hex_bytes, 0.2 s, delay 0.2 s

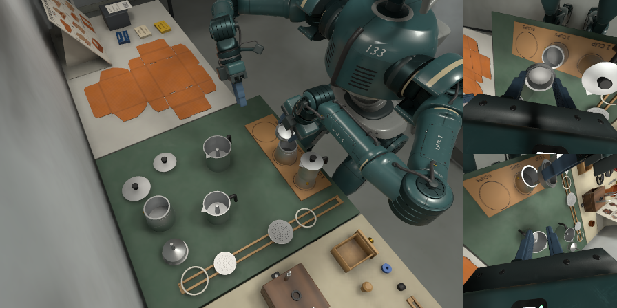R 29 661 661, 25 85 -45, 23 -51 -83, 26. L 169 716 594, -18 93 32, 45 37 -82, 54. Base. Camera 1674, 0 82 58, 100 0 0

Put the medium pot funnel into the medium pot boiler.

7F37C97B7A677D7712C2E85B7F68EF6887F27FF956800800800
